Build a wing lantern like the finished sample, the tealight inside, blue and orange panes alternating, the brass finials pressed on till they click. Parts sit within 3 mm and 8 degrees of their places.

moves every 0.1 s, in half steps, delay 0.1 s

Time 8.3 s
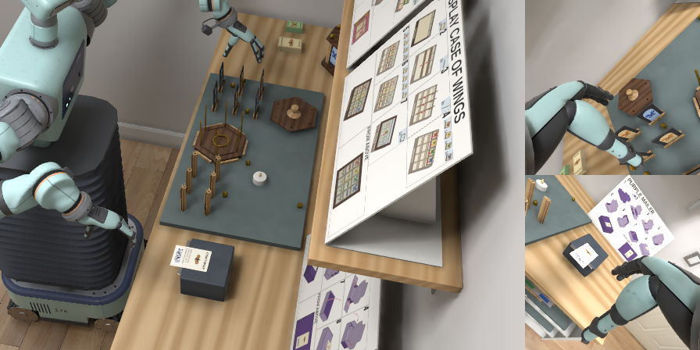C550 R445792443500600500599500490081t513490603i520589604m505590605e352769435 L515793607500600500401500510081t513510603i520411604m505410605e451744673

hold
L496496503
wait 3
R499498502
R500500500503498499500
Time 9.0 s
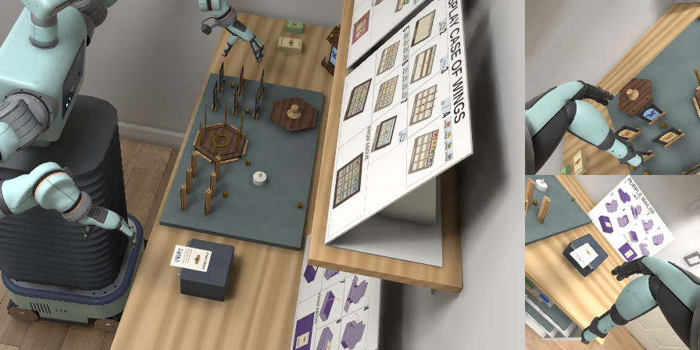C550 R445792443500600500599500490081t513490603i520589604m505590605e352769435 L515793607500600500401500510081t513510603i520411604m505410605e451743673

R503504499505496498500e511516497
R507508499507494499500e515534492
R511514501509492500500e518536491
R514518503510488498500e527542491
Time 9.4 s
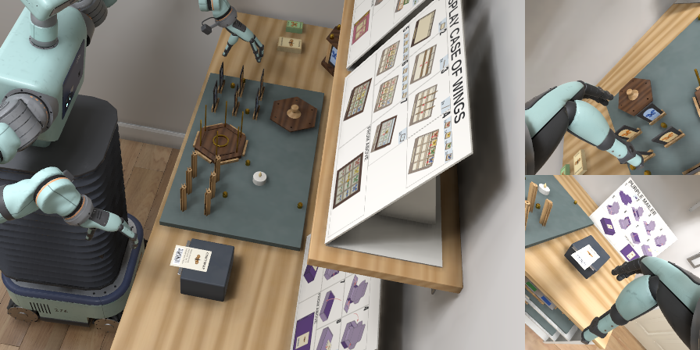C550 R446794443500600504600500493081t513490603i520589604m505590605e354774434 L515793607500600500401500510081t513510603i520411604m505410605e451743673

R520520508513484497500e531552492 Le503504499
R529524513515480497500e540556492
R539526520515476497500e552556491
R547524531513470496500e563556492
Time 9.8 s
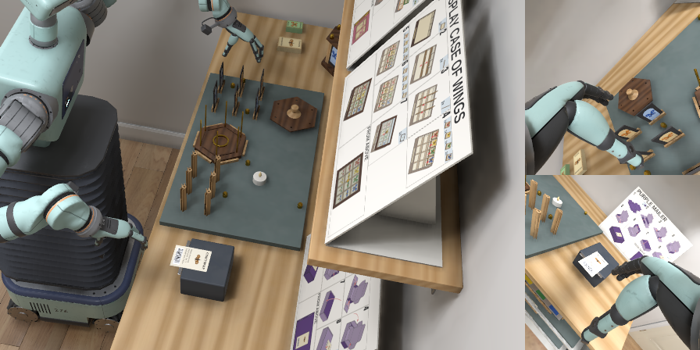C550 R451799445501599513600499505081t513490603i520589604m505590605e360783433 L515793607500600500401500510081t513510603i520411604m505410605e451744673

R552522543514466494500e579560496
R560516554513462493500e589554499
R564512563510456494500e600544502
R568506573506452492500e606534508
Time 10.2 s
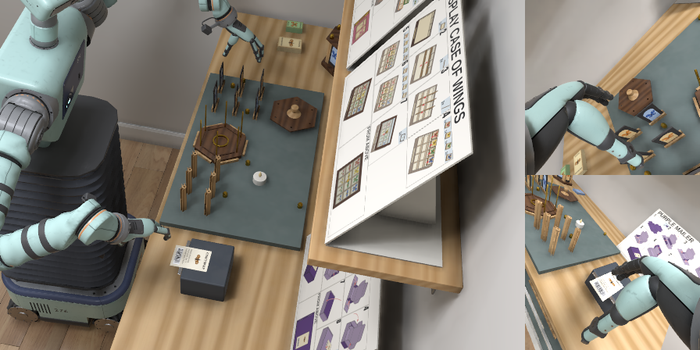C550 R465805456498597524594493534081t513490603i520589604m505590605e382797431 L515793607500600500401500510081t513510603i520411604m505410605e451744673

R567498580503450490500e611520512
R564490585500450491500e611510517
R559484587497450489500e611498521
R553478584493450487500e606486526
